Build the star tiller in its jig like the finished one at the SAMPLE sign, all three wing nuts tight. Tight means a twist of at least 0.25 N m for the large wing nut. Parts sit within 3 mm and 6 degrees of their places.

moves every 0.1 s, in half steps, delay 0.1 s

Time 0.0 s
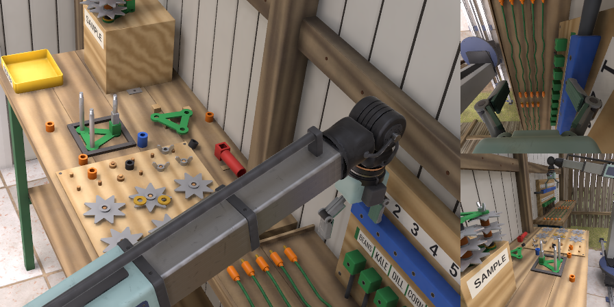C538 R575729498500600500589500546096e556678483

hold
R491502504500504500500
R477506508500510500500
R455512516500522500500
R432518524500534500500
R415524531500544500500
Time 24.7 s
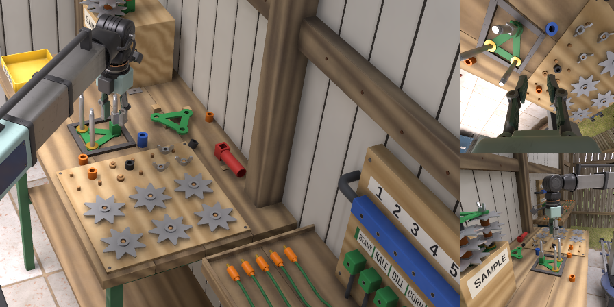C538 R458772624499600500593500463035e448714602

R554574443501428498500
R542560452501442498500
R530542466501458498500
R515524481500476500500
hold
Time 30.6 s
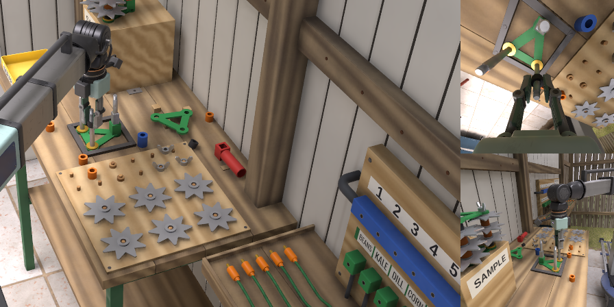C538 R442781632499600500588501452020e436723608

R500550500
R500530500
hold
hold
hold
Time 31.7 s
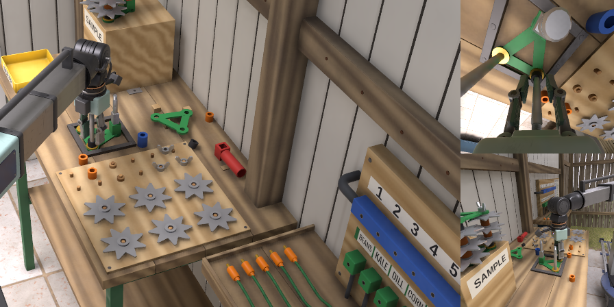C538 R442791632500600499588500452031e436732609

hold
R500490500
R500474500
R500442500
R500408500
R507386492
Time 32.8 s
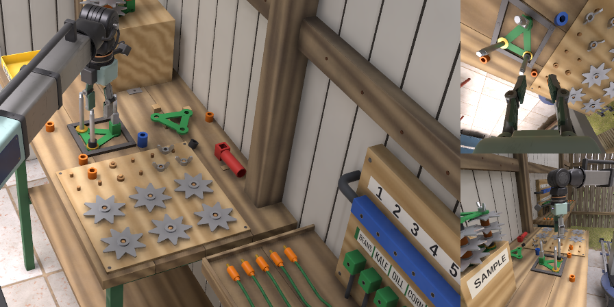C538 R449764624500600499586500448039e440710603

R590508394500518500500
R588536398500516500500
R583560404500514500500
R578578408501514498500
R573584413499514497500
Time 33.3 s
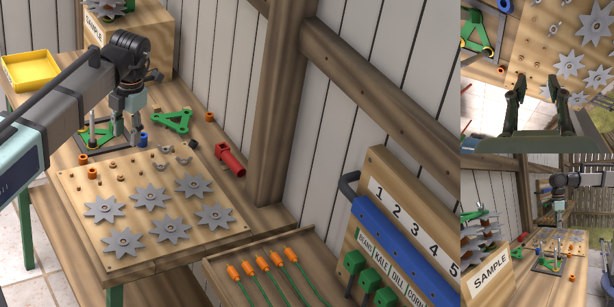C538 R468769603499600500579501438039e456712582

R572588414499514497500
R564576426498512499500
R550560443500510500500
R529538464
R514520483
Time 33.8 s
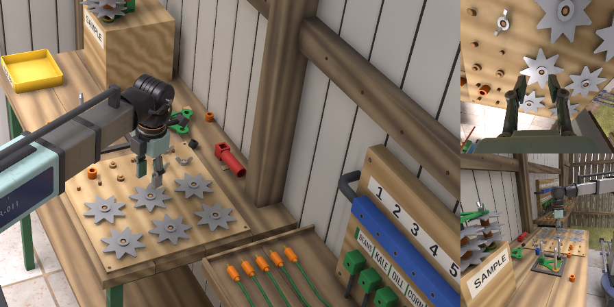C538 R481785587499600500573501432039e467726567

hold
hold
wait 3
R500506500
R498514499
R498528499
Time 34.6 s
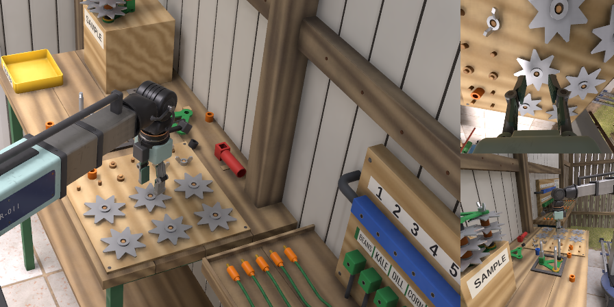C538 R482787586500600500573500431039e469728565

R497536501
R499536502
R499530502
hold
R500508500
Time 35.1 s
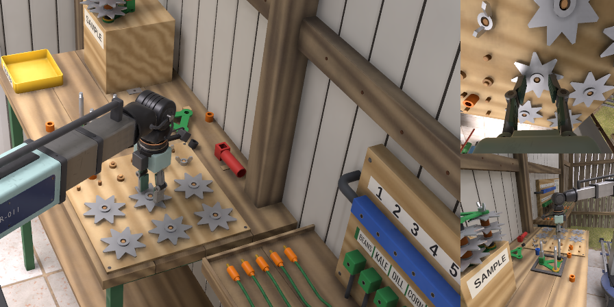C538 R482793586500600500573500431039e468734565

hold
R500500500500500500472
hold
hold
hold
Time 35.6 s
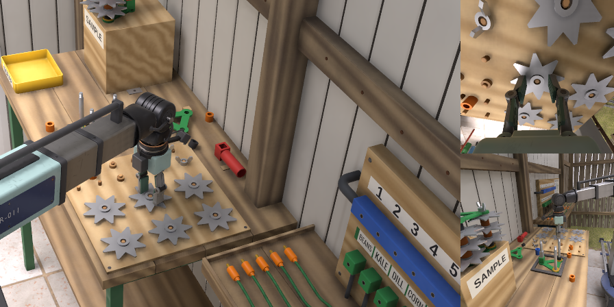C538 R482794586500600500573500431034e468734565

hold
R500502500
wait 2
R500488500
R499470502
R492442510500502500500
R481424522500504500500
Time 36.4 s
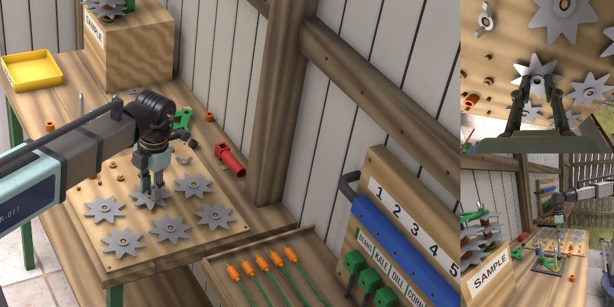C538 R482792586500600500573500431025e468733565

R463420546500508500500
R448426569500512500500
R437432586500514500500
R431436592500516500500
R430436594500516500500
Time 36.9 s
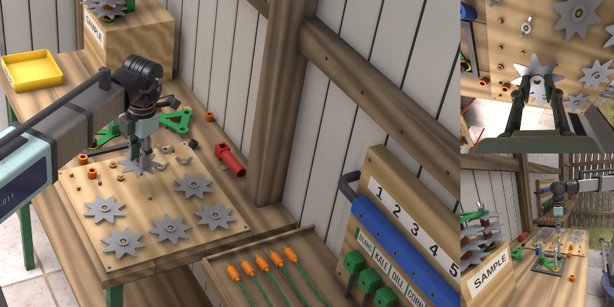C538 R473776598500600500567500426025e462720574

R428438593500516500500
R426444596500516500500
R425454598502516501500
R423468602502518501500
R422480603502518501500
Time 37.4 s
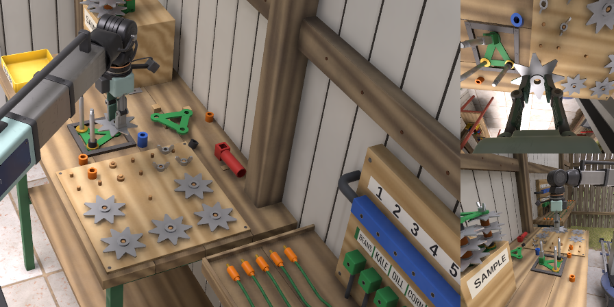C538 R457764618500600500558500419025e450709593

R420490604500518500500
R420496604500518500500
R421498602501516503500
R426500596501516503500
R441500577502512501500
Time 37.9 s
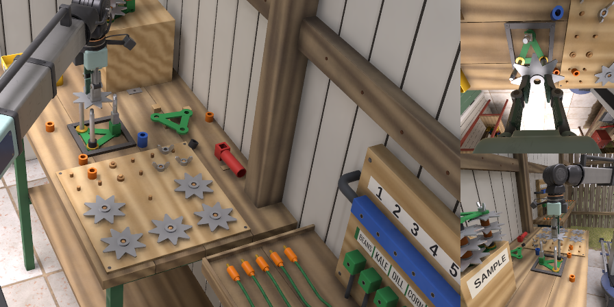C538 R441763640500600500547500412025e436707614

R458500555500510500500
R476500530
hold
hold
R500498500
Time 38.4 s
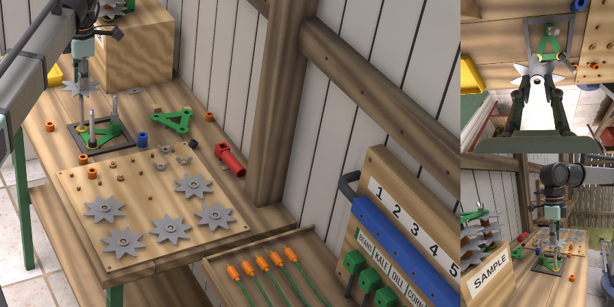C538 R434763649500600500542500409025e429707625

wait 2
R501506498
R501516498
R499526497502500501500
R499532497
R501534498
R501536498
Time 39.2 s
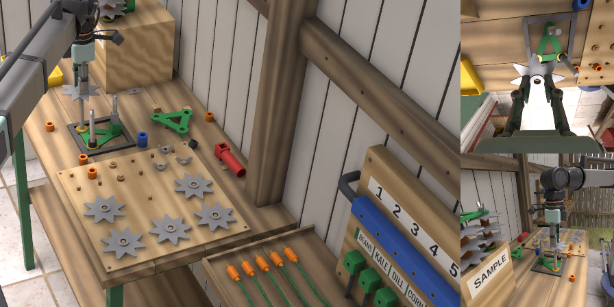C538 R433766649499600500542501409025e429710624

R500544500
R500554500
R500564500
R500570500
R500572500
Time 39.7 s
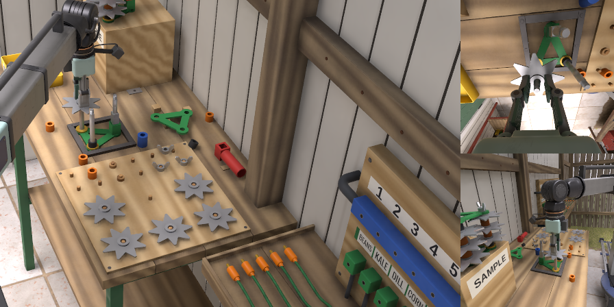C538 R434776649499600501542501409025e429719624

R500568500
R500556500
R500540500
hold
R501508498
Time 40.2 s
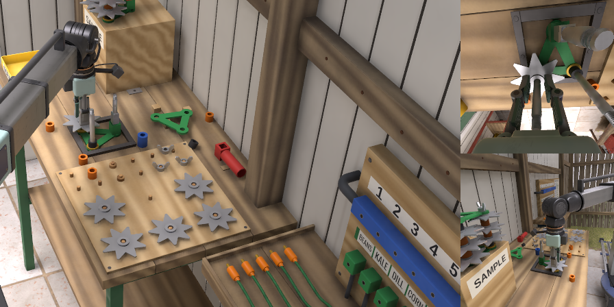C538 R434790649499600501542501409025e429731624

hold
hold
R500500500500500500511
hold
hold
hold
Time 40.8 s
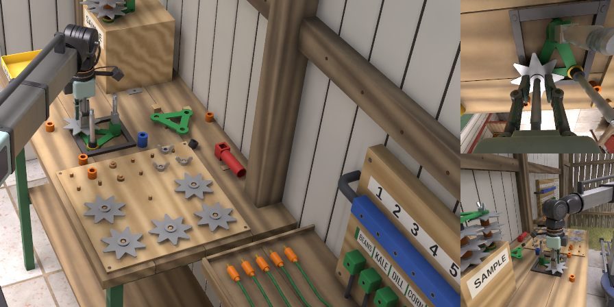C538 R434791649499600501542501409033e429732624

R500490500
R500474500
R500442500
R500408500
R501386494498496499500
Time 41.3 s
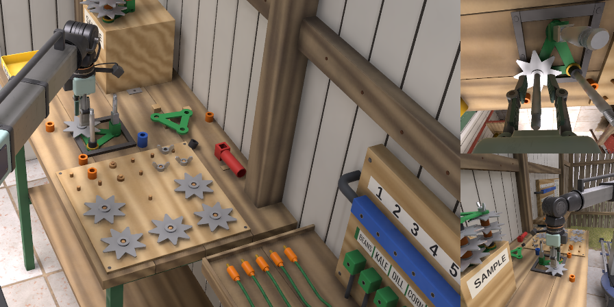C538 R434787649499600501542501409036e429729624

R502380483500488500500
R505400466500476500500
R507428449500464500500
R510456437498456499500
R510476432498452499500
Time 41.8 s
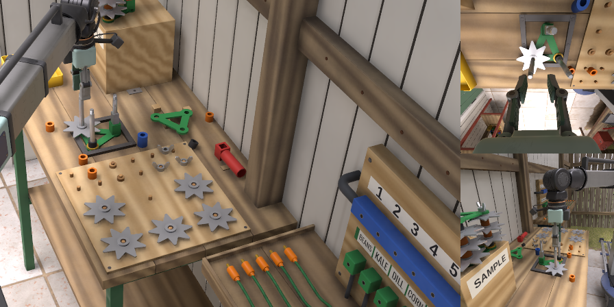C538 R434765644499600501552501415036e430710619

R511492431498450499500
R511504431500450500500
R511526431500450500500
R512556433500452500500
R511586438500456500500
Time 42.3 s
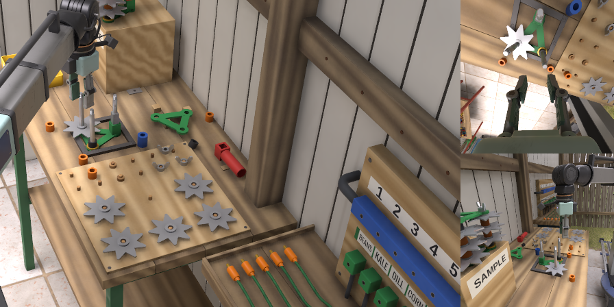C538 R437764630500600500579500439036e431708605

R509608443500460500500
R507606454500466500500
R505586466500474500500
R504554480500484500500
R502526488
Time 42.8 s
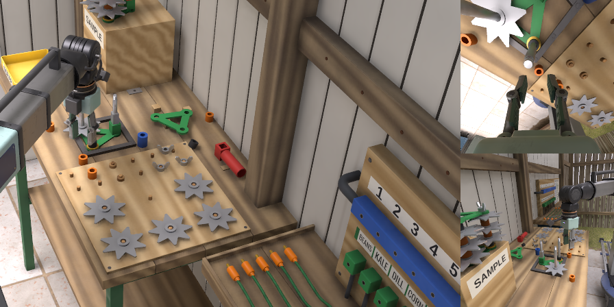C538 R439783618499600500593501463036e432725594

R500510496
hold
hold
hold
R500508500
R500520500
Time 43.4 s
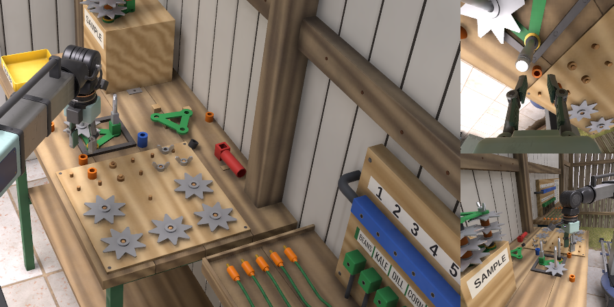C538 R439787617499600500594501466036e433728593

R500534500
R498544499
R498544499
R500536500
R500522500
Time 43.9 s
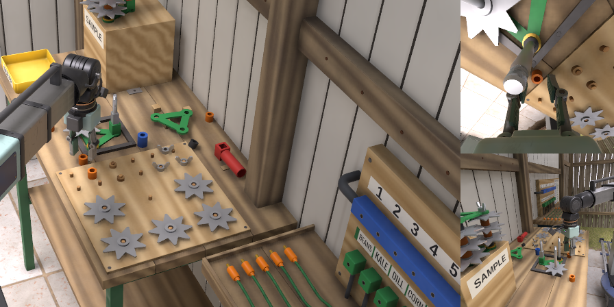C538 R439793617499600500594501466036e432734593

hold
hold
hold
R500500500501500498473
hold
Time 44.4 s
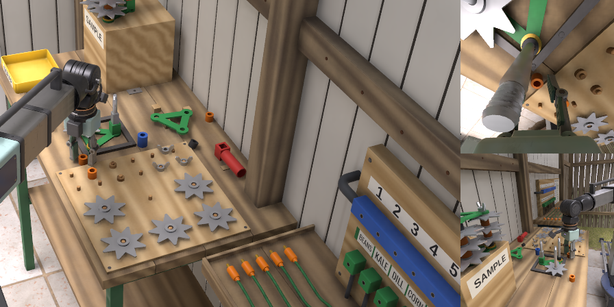C538 R439796617499600500594501466036e432736593

hold
hold
hold
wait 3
R500484500
R499464502
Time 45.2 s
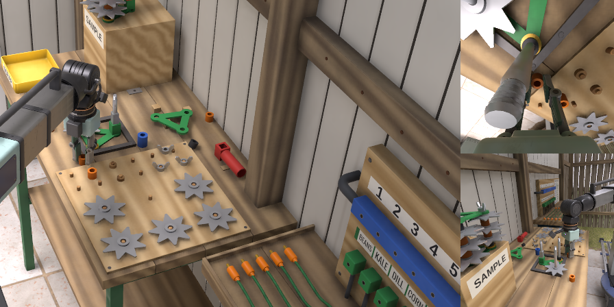C538 R439796617500600500594500466020e432736593

R499428506500504500500
R498398515500510500500
R497376526500518500500
R494370536500524500500
R493384546500530500500
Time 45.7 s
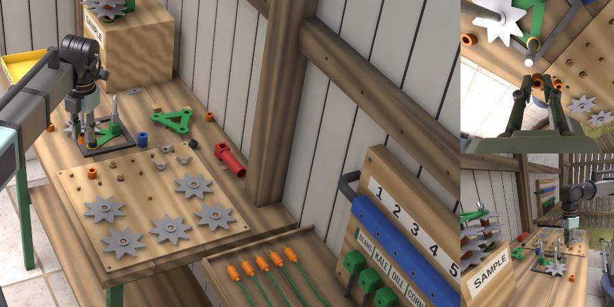C538 R438778620500600501592500460020e432723595

R491404554499536502500
R489440560499540502500
R488468567500544500500
R489490569500548500500
R488498571500548500500
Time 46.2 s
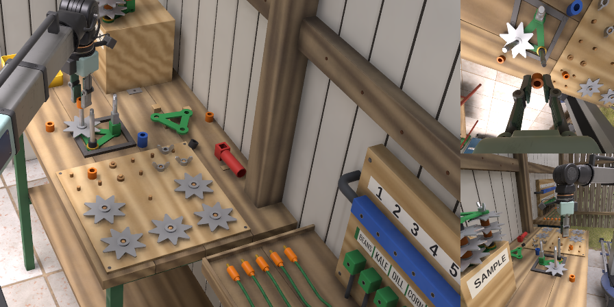C538 R436762632500600500577500436020e431707606

R488500571500548500500
R488500571500546500500
R489500560501542498500
R492500548503532499500
R495500529503520499500
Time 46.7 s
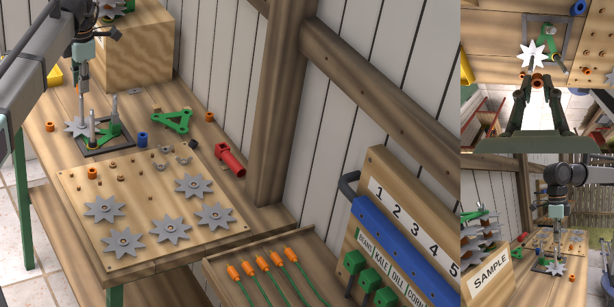C538 R434762646500600500552500415020e429707621

hold
hold
hold
hold
R501508498499500502500
R501518498
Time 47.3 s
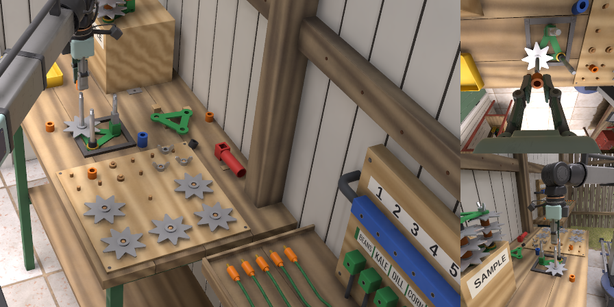C538 R433762649501600501547500412020e428707624

R501528498
R500532500499500502500
R500534500
R500536500
R500544500
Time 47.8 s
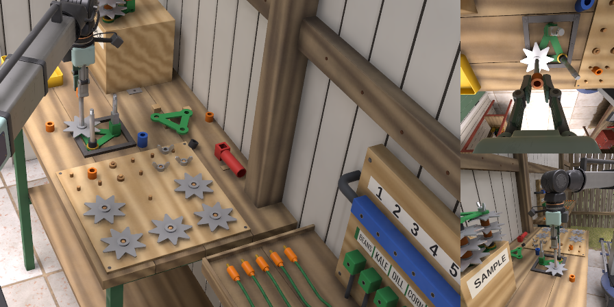C538 R433768648499600500546500411020e429712624

R500554500
R500564500
R500570500
R501572498
R501570498
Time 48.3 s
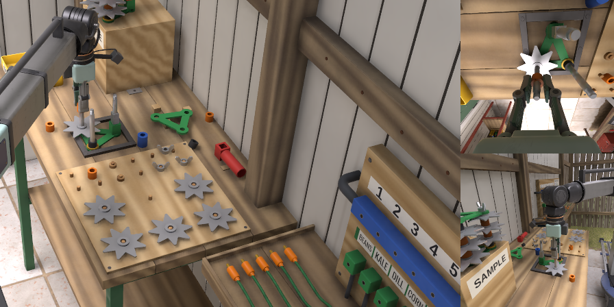C538 R433781648499600500546500411020e429722624

R501556498
R500540500
R500522500
hold
hold
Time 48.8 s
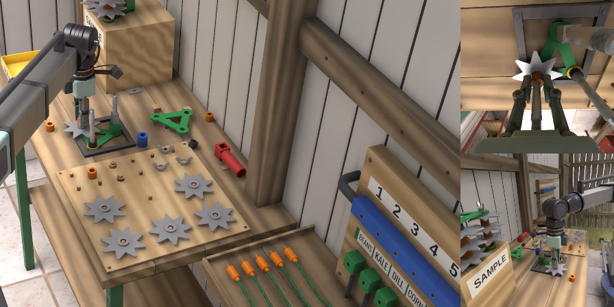C538 R433790648499600500546500411020e429731624

hold
R500502500500500500511
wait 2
R500500500
R500490500
R500476500
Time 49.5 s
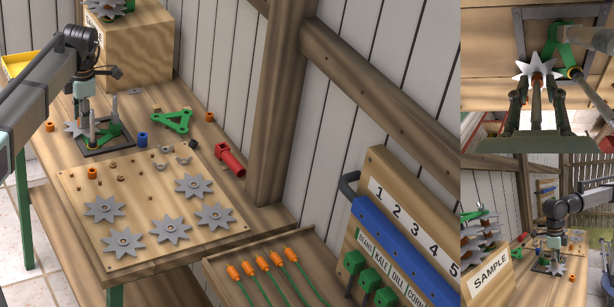C538 R433791648499600500546500411032e429732624

R500448500
R500414500
R502390496
R503376490
R510390469500500500508
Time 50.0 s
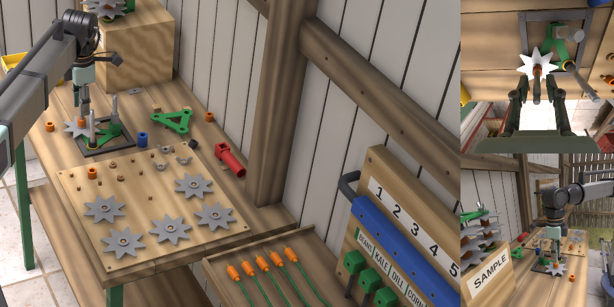C538 R433778648499600500546500411032e429721624

R519418440
R528454408
R535486387
R536512376
R539530375
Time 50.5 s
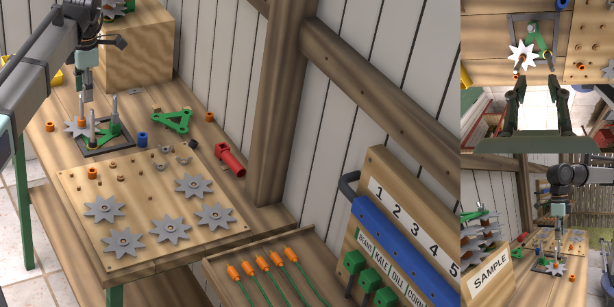C538 R438763635499600500546501411040e432707611

R538542377498500499500
R538550377
R538552377
R538552377
R537552379
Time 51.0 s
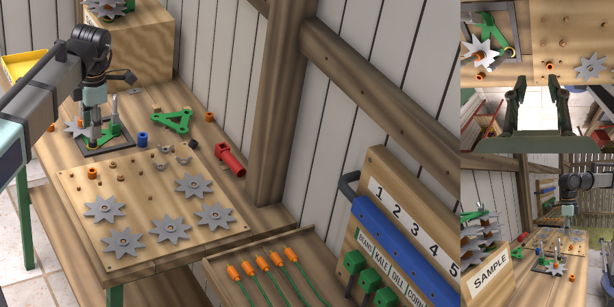C538 R446771609500600500546500411040e438714585

R537552379
R536552381
R535550382
R532544397
R526534420
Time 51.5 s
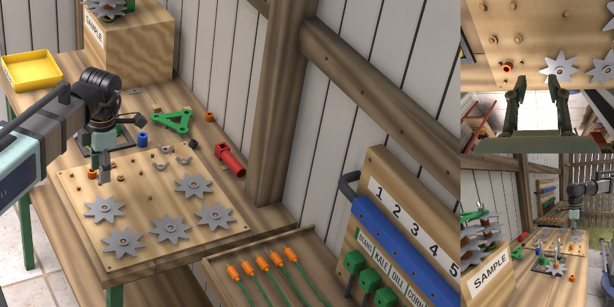C538 R454782584499600500547500411040e444724561

R516522450
hold
hold
hold
R500500500
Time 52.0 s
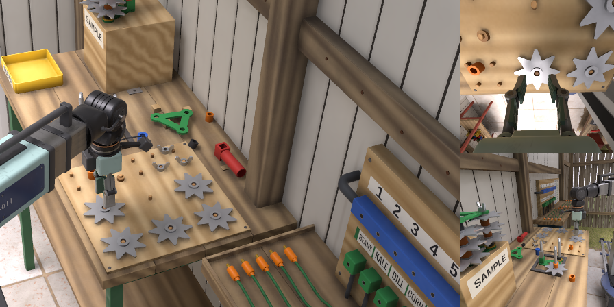C538 R457787573500600500547500411040e446727551

hold
R500502500
R500508500
R500516500
R498528499
R497536501
R497536501
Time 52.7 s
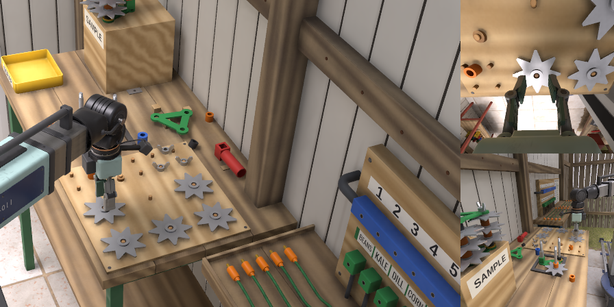C538 R457790573500600500546500411040e446729551

R500528500
R500518500
hold
hold
R500500500500500500490
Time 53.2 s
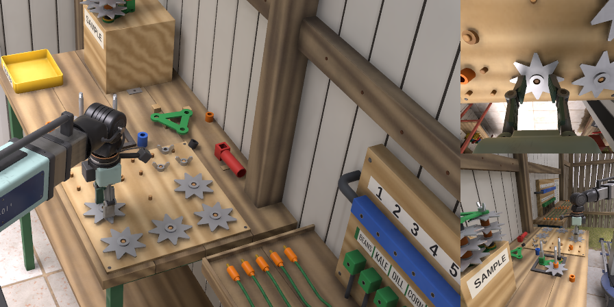C538 R457794573500600500546500411040e446734551

R500500500500500500490
R500500500500500500490
R500500500500500500475
hold
hold
hold
